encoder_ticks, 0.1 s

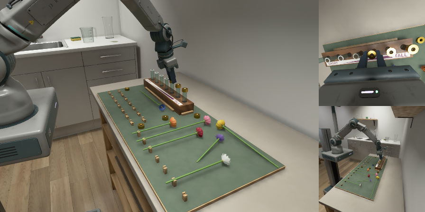R joints -3 48 22 89 -27 31 36, 670 203 944, 28 12 -95, 4 -99 -12, 25. Torso joints 587. Base. Camera 312 -679 1273, 28 85 -44, 95 -32 -2
2009,2592,2294,3056,1738,2395,2462,25,587,0,0,2048

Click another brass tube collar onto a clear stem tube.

1957,2595,2248,3038,1713,2427,2494,1,587,0,0,2048
